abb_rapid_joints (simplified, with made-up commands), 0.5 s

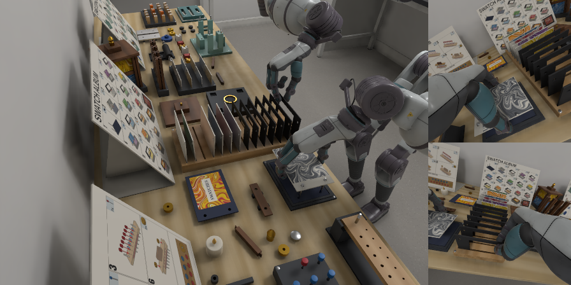R joints 95 41 -73 125 35 -91 103, 686 -40 108, 12 28 -95, 93 -37 1, 0, tips 21 45 153, 24 71 155, 9 54 93. L joints 76 45 -45 105 47 -73 36, 789 195 62, -2 -10 -99, -99 17 0, 98, tips 22 2 154, 29 -117 155, 6 -116 155. Torso joints 410. Base. Camera 1245 590 650, -33 -66 -67, -89 45 -1
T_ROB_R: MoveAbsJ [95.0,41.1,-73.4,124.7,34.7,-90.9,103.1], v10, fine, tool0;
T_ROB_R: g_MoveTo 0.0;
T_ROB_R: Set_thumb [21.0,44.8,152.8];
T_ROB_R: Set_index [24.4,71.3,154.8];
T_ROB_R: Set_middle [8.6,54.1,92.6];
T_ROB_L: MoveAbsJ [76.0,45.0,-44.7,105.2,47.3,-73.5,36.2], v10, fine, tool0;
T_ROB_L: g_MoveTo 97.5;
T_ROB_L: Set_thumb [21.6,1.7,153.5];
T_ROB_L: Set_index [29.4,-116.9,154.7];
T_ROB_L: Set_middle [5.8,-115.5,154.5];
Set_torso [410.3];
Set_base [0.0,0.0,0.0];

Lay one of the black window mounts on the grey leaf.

T_ROB_R: g_MoveTo 0.6;
T_ROB_R: Set_thumb [21.0,48.8,152.8];
T_ROB_R: Set_index [24.3,65.1,154.9];
T_ROB_R: Set_middle [8.7,54.2,92.7];
T_ROB_L: MoveAbsJ [74.6,45.1,-45.7,104.2,46.6,-70.8,36.3], v60, fine, tool0;
T_ROB_L: g_MoveTo 82.7;
T_ROB_L: Set_thumb [22.1,-15.1,154.8];
T_ROB_L: Set_index [28.9,-104.2,155.8];
T_ROB_L: Set_middle [6.0,-112.4,154.5];
Set_base [0.1,0.1,0.0];
